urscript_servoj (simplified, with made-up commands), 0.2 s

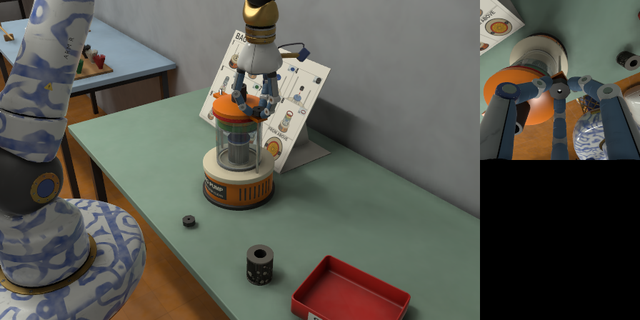R joints -29 24 -23 88 10 70 146, 531 100 252, 1 0 -100, -78 -62 0, 23, tips 0 -20 146, 16 11 146, -18 10 146. Torso joints 464. Base. Camera 85 -644 665, 40 75 -53, 88 -47 0
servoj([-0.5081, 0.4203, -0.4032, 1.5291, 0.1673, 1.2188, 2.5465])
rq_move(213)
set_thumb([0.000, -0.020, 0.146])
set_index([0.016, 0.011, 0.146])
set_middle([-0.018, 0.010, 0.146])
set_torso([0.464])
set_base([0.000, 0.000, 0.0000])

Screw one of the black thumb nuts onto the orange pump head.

servoj([-0.5398, 0.4265, -0.4502, 1.5204, 0.1862, 1.2311, 2.7749])
rq_move(237)
set_thumb([0.000, -0.020, 0.145])
set_index([0.016, 0.010, 0.146])
set_middle([-0.017, 0.010, 0.146])
set_base([0.000, 0.000, -0.0001])
